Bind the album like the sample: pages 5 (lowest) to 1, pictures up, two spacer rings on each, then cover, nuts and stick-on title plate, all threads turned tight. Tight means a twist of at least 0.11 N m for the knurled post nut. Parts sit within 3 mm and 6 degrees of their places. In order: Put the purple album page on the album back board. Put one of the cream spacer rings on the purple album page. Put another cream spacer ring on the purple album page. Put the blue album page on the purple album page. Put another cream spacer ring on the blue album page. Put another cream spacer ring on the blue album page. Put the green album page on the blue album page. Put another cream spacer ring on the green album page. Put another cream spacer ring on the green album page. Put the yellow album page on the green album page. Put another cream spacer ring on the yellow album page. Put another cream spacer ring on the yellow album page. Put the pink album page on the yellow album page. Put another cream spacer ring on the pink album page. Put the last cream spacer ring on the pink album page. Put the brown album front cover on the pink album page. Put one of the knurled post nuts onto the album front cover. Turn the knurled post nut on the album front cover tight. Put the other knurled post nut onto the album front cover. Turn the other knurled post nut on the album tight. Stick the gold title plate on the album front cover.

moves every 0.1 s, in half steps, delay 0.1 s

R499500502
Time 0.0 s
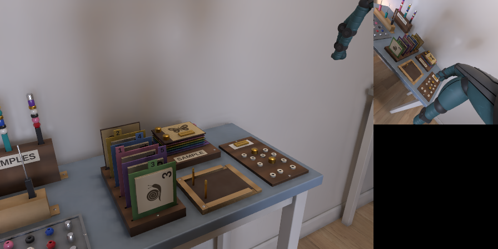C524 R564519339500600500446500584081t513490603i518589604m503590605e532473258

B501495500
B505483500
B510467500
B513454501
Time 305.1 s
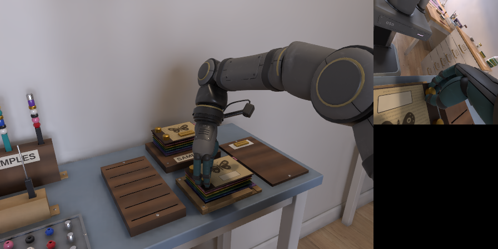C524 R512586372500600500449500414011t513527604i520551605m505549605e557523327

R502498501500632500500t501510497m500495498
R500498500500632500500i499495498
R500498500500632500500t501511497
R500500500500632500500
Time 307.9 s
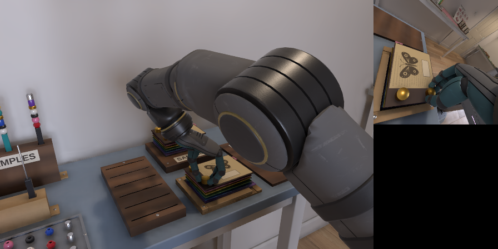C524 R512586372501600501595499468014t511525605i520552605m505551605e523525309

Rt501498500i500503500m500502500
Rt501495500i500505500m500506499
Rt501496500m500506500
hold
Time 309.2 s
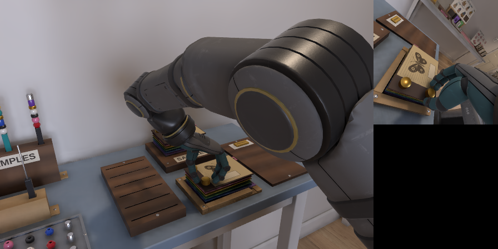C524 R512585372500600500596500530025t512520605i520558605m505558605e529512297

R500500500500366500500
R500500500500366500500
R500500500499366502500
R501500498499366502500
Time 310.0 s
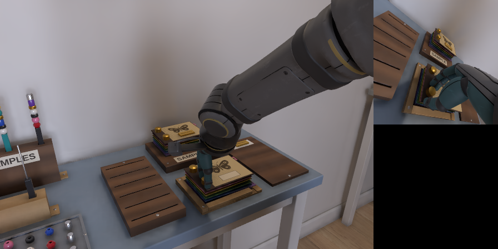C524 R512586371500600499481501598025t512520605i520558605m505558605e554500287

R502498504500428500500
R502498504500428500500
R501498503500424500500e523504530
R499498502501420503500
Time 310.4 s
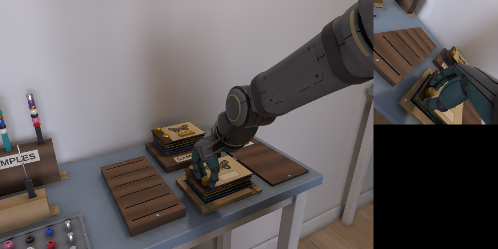C524 R513586371501600499443501582025t512520605i520558605m505558605e558500291

R499498502501404503500
R499498502501386503500
R499498502501372503500
R501500503500366500500e519546600
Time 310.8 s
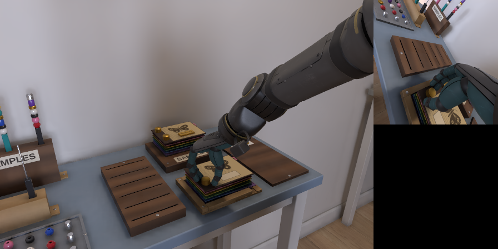C524 R512585371501600500408501540025t512520605i520558605m505558605e561503301

R502500501500366500500
R503500502500366500500
R502500501499366502500
R502500501498366499500t501504500i500499500m500497500
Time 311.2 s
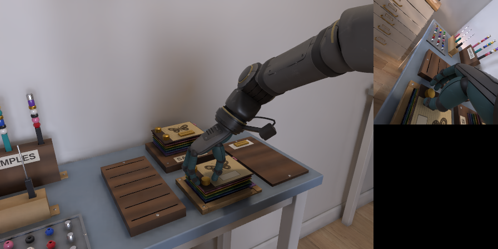C524 R512585372500600501410500456025t512520605i520558605m505558605e563513317

R502502501498366499500t501506500i500496500m500495500
R502500501498370499500m500495500
R500502500498394499500t500505500i500496500m500495500
R500502500500422500500t500505500i500496500m500495500
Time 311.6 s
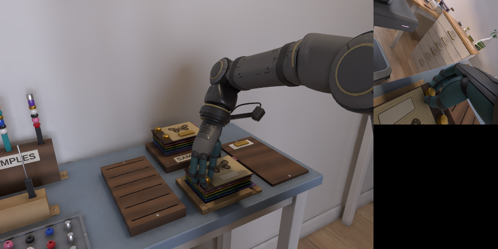C524 R512586372500600500456500410016t513525605i520555605m505553605e555527329

R501502498500458500500t499500500i500496500m500495500
R501500498500480500500i500496501m500501500
Rt500503499i500501500m500499499
Rt501509498i500500499m500497499
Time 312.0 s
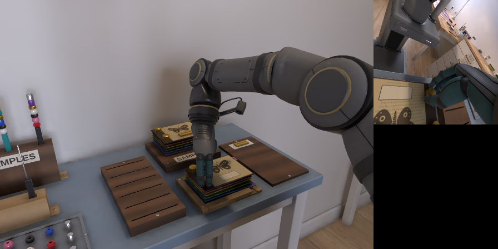C524 R512586372500600500481500402014t513525605i520551606m505551606e552530331

R500500500t501513496i499498498m500494498
R500500500t501510497m500495498
hold
Ri500497499
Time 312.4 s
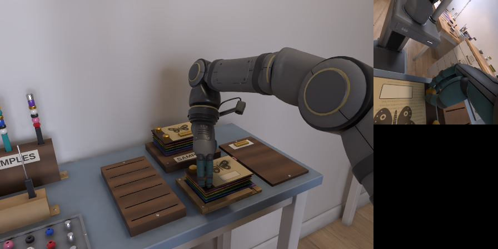C524 R512586372500600500482500402011t513528604i520552605m506551605e552530331

R500500500500506500500
R500500500500518500500
R500498500500542500500i499497499m499495498
R500498500500576500500
R500498500500606500500t501509497i499496499
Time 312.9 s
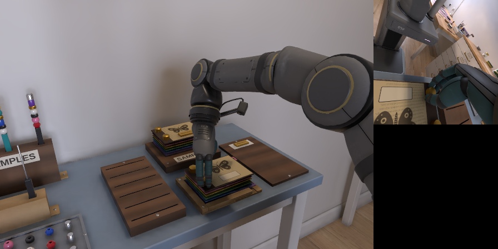C524 R512586372500600500469500405011t513528604i520552605m505551605e555527329

R500500500500624500500t501510497
R500498500500632500500
R500498500500632500500
R500498500502634501500m500495498
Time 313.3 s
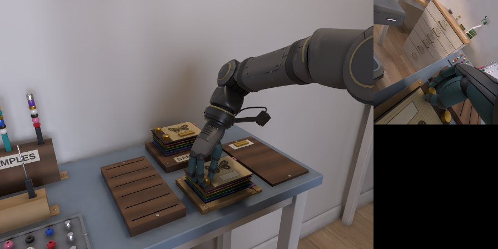C524 R512586372501600500415500447011t513528604i520552605m505550605e563514318

R500500500502632501500t501511497
R500500500502632501500
R502500501500632500500t501512497
R502500501500628500500
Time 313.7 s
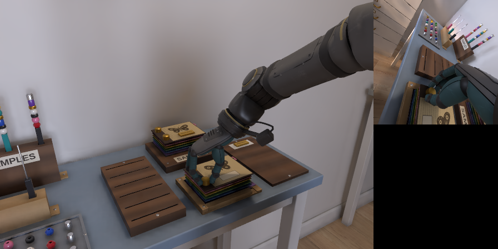C524 R512586372500600500402500520011t513527604i520551605m505550605e563503302

R502500501500612500500
R500500500501596498500
R500500500501584498500e474492456
R499500502500578500500
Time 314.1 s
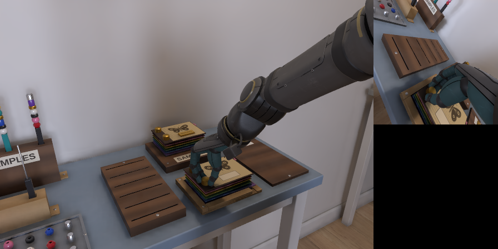C524 R513586371501600499433501574010t513529605i520552605m505550605e559500291

R499500502502574501500
R499500502502572501500e471500483
R499500502502576501500
R499498502500590500500
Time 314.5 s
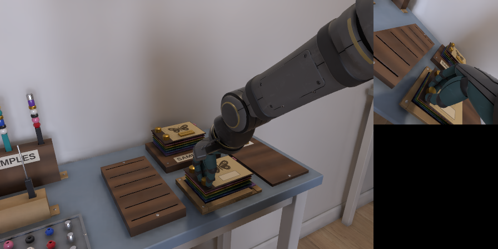C524 R513586371500600499469501595010t513528605i520552605m505551605e555500288

R499498504501608498500
R501498506501622498500
R499498504504630498500e408532518
R501498503503632499500
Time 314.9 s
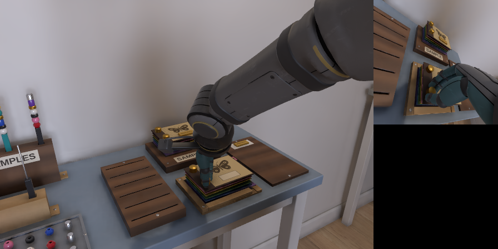C524 R512586371500600499528501596011t513528605i520552605m505550605e545503289

R501500503503634499500
R502500501500634500500
R500502500500634500500
R500502500497634501500
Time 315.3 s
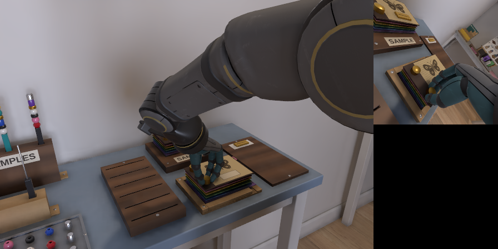C524 R512586372500600501586500550011t513528605i520552605m505550605e529512296

R500502500499632502500t501509497
R500502500497614501500t500503499i500499500m500498499
R500502500497592501500t500499500i500501500m500501500
R500502500497558501500t500499500
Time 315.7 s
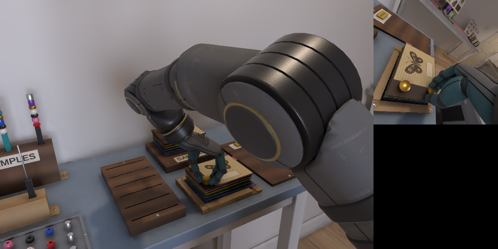C524 R512586372501600501598500482012t513527605i520552605m505551605e522524307

Rt500499500i500502500m500502500
Rt501498500i500503500m500502500
Rt501494500i500505500m500505500
Ri500505500m500505499
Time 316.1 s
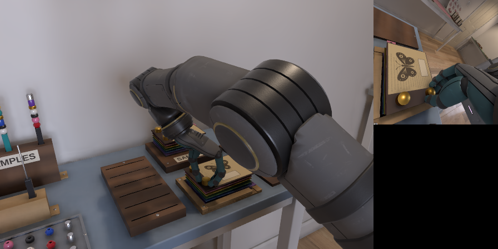C524 R512586372501600500593500463017t513524605i520555605m505553606e522527310

Ri500502500
Rt500499500m500502500
R502498501500494500500
R502498501500478500500
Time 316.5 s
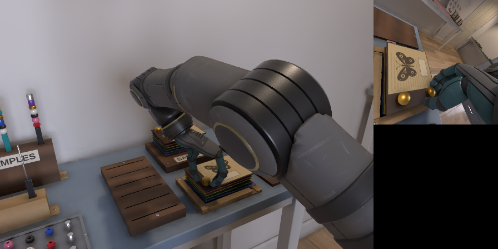C524 R512586372500600500593500464025t513520605i520558605m505558605e522527310

R502496501500452500500
R501498498500416500500
R501498498500388500500
R501498498500372500500
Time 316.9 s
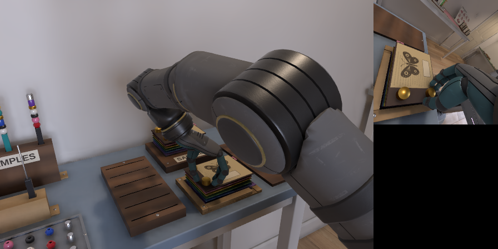C524 R512586372500600500600500502025t513520605i520558605m505558605e524520302

R500498500500366500500
R500498500500366500500
R500500500500366500500
R500500500500366500500
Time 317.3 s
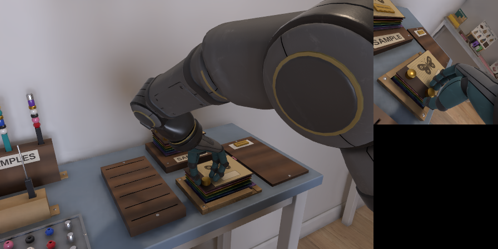C524 R512585372500600500577500564025t513520605i520558605m505558605e535507291

R500500500499366502500
R500500500499366502500
R500500500499376502500
R500500500500394500500
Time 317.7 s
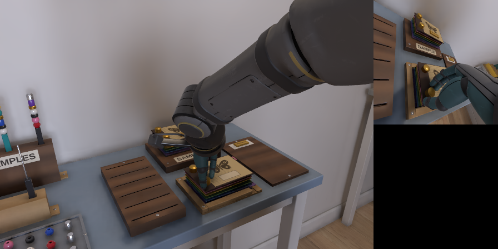C524 R512586371500600499502501600025t513520605i520558605m505558605e551501287

R501498503502412501500
R501498503502424501500e533496512
R502498504500428500500
R502500504500428500500
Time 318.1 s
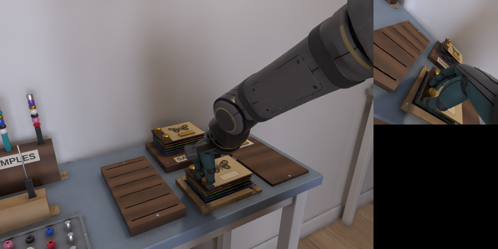C524 R512586371500600500461500592025t513520605i520558605m505558605e557500289

R501500503500426500500e525506531
R499498502501420503500
R501498503501404503500
R499496502501386503500
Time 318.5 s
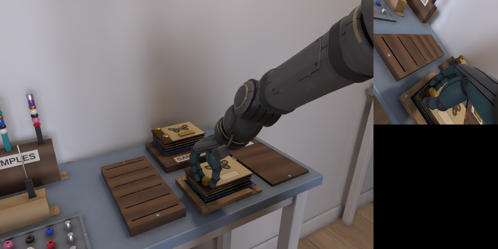C524 R513586371501600500427501568025t513520605i520558605m505558605e560501294

R499498502501372503500
R501498503500366500500
R502500501500364500500
R502502501500364500500
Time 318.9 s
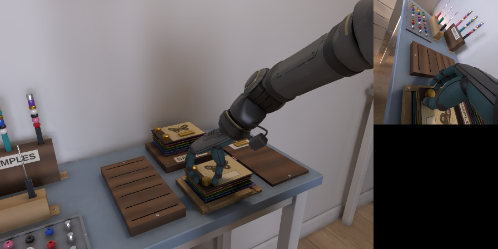C524 R512585372500600500400500503025t513520605i520558605m505558605e562507309

R502502501499366502500
R502500501498366499500t500505500i500499501m500497500
R502500501498366499500t500507500i500496501m500495500
R503500499498370499500t500507499i500495500m500495500
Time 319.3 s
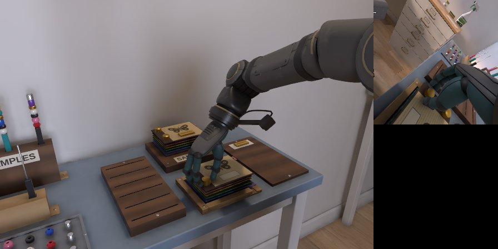C524 R512586372500600500427500432022t513522605i520557606m505557605e559520324

R503502499498394499500t499507500i500493500m500495500
R500502500500424500500t499501500i500493500m500495500
R498502499500458500500i500494500m500497500
Rt500505498i500497499m500498499
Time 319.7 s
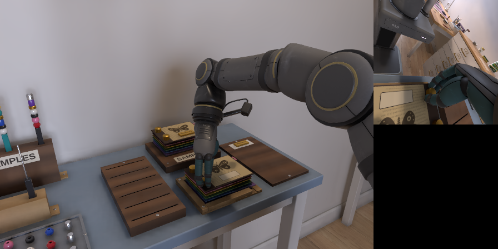C524 R512586372500600500477500403013t513526605i520551606m505552606e552529330

Rt500513496i499496498m500497498
Rt501519493i498494497m500494497
Rt501519493i498493497
R500500500t501518494m500493497
